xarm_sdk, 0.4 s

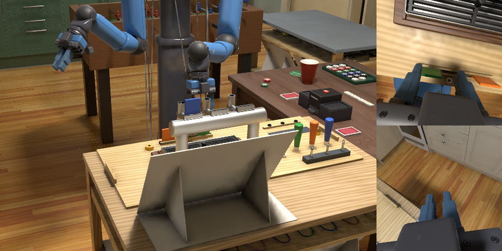R 392 -478 302, 63 -44 -64, -58 -81 0, 16. L 449 20 120, 22 5 -97, 22 -98 0, 58. Base. Camera 2126 -322 838, -90 15 -41, 17 99 1
right.set_servo_cartesian([391.7, -478.3, 302.0, -180.0, -50.1, -35.5])
right.set_gripper_position(141)
left.set_servo_cartesian([449.4, 19.7, 120.5, 179.9, -12.8, 12.5])
left.set_gripper_position(523)
base.move(0.0, 0.0, 0.0)

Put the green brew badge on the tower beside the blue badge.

right.set_servo_cartesian([392.0, -478.4, 301.8, -180.0, -50.1, -35.5])
left.set_servo_cartesian([426.8, 29.0, 95.7, 179.8, -12.2, 12.5])
base.move(-0.1, 0.1, 0.0)
